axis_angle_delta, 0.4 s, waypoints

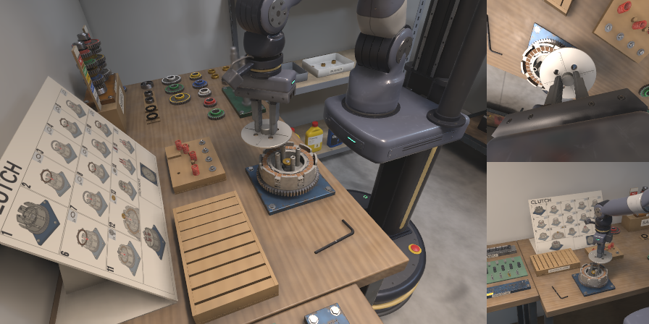R 450 142 1018, 1 0 -100, 72 -70 0, 23. Base. Camera 635 631 1344, -20 -75 -63, -95 31 -8

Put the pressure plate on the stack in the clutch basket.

position: -3.2 4.4 -1.8; rotation: -0.10 0.05 -0.99 0.5; gripper: 0.0
base: 0.0 0.0 0.0
